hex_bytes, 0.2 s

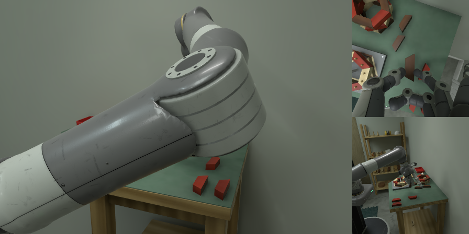R 55 225 754, 3 96 26, 100 0 -8, 19, tips 0 -23 175, 30 126 155, 0 18 178, -30 -25 119. Camera 336, 0 25 97, 100 -1 0

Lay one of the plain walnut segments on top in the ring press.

7AD5677E884E7F26CDFA2800800800800800800800800800800800800
